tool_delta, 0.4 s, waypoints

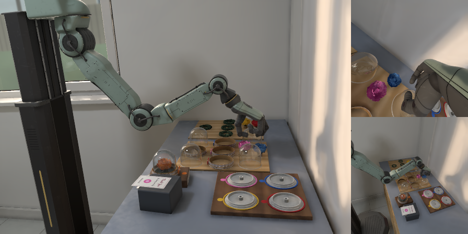R 277 442 1186, 0 100 -1, 98 0 -18, 13, tips 22 34 129, 23 79 130, 8 52 90, -13 48 80. Base. Camera 550, -2 27 96, 100 8 0

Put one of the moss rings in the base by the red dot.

R633440509500500476501t500500500i500500500m500500501r500500500 B500500500
